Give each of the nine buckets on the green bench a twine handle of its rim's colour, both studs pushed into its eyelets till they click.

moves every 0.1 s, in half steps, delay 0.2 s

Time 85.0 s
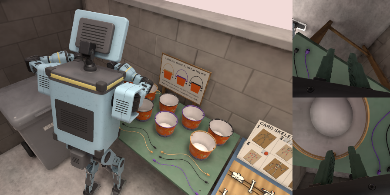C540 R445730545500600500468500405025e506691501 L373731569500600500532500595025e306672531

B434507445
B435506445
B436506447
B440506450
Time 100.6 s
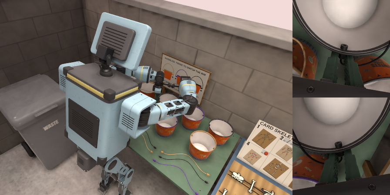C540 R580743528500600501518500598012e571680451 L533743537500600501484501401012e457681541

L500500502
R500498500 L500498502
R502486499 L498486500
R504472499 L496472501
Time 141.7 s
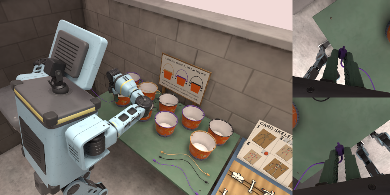C540 R459713492500600500553500415012e507669431 L405713531500600501600500501012e331671528

R604492481498424500500 L601492449498554500500
R604494481498424500500 L604496448500554500500e609484511
R602496480498424500500 L603498450500556498500e609476502
R599498482498424500500 L601498451500556498500e607486494
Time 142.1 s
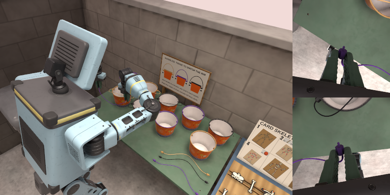C540 R480710488500600500590500457012e517668420 L426710520500600499592500460012e355671532

R597500483498424500500 L599500449500554500500
R593500484498424500500 L597500450500554500500
R588500485500422500500 L595502452499556498500
R586502484500422500500 L594502453499556498500
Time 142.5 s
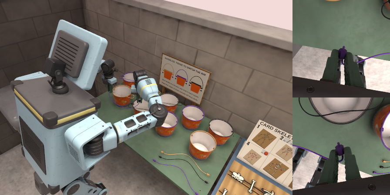C540 R502709484500600500599500512012e524667411 L448710509499600500568501426012e378669529

R582504485498424500500 L592502455500556498500
R580504487498424500500 L590502454500556498500
R575504488500424500500e511490482 L588504454500554498500e582486452
R571502487500426498500e508488484 L583504457500552498500
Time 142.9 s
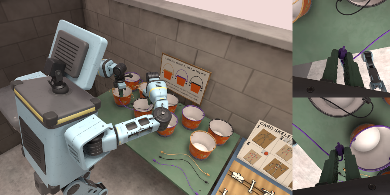C540 R520710481499600500577501564012e527666405 L468710499500600500531500405012e398668521

R566502490500432498500e505492489 L576504461500550498500
R556502491498444500500 L564502468500540498500
R541504494498458500500 L547504477500530500500
R523500498500474500500 L530500487500518500500
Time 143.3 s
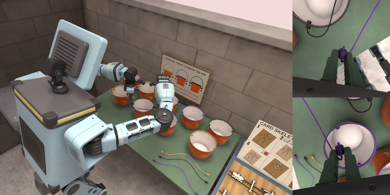C540 R535710479500600500534500594012e528664403 L486711490500600500493500400012e413666509

R511500499 L512500495500508498500
R502500500500498500500
hold
R498500500 L500502500
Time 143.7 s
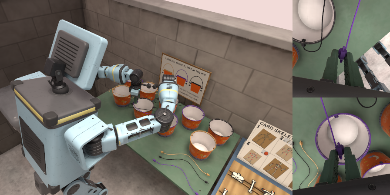C540 R540711478500600500519500598012e528664403 L491711488500600501481501402012e417665506

hold
hold
hold
hold
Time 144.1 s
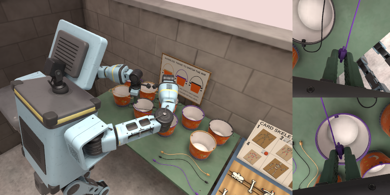C540 R540711478500600500519500598012e528664403 L491712488500600501482501402012e417665506

hold
hold
B503497500
B508493500
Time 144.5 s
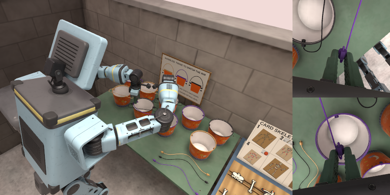C540 R540711478500600500519500598012e528664403 L491712488500600501482501402012e417665506

L504500501500500502500 B513487500
R506504501 L506502501 B517482499
B522478499
B526475499
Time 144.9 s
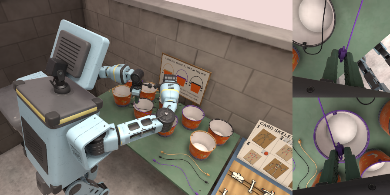C540 R543710479500600500519500598012e532664403 L495711488500600500482500402012e421665507

B529471500
B532468499
B534466499
B536464499
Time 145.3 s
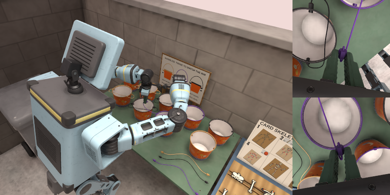C540 R561711480500600500519500598012e552664405 L513711489500600500481500402012e442665508

B537463499
B537463499
B536464499
B535465499
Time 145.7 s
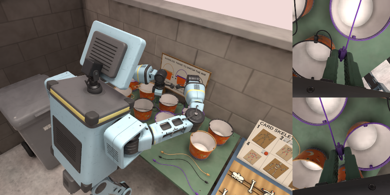C540 R581711481500600500519500598012e569664406 L533712491500600500481500402012e459665509

B534466499
B531469499
B528472499
B525476499
